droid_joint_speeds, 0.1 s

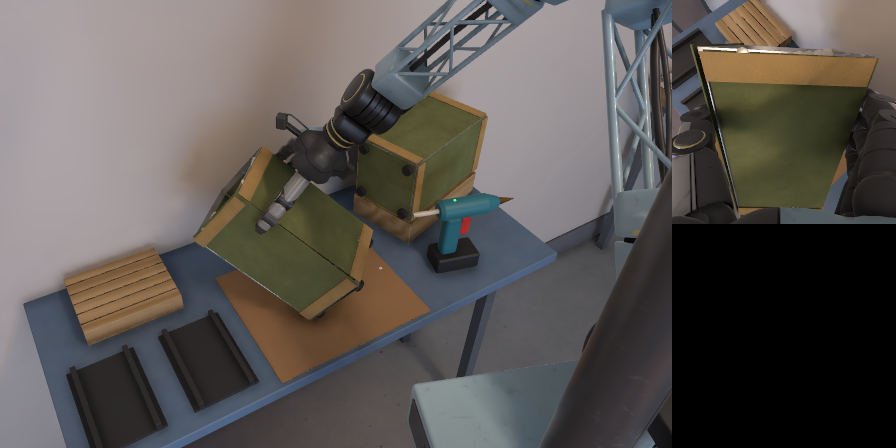R joints 13 38 40 115 31 10 8, 680 344 266, 24 56 -79, 92 -39 0, 152, tips 0 -94 174, 30 93 176, 0 93 176, -30 93 176. Torso joints 571. Base. Camera -243 426 986, 74 -16 -65, -19 -98 3

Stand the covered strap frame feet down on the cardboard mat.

[0.62, 0.33, 0.69, 0.20, 0.04, -0.44, -0.29, 0.02, 0.000, 0.000, 0.000, 0.000, 0.000, 0.000, 0.000, 0.000, 0.000, 0.000, 0.000, 0.000, 0.000, 0.000, 0.000, 0.00]
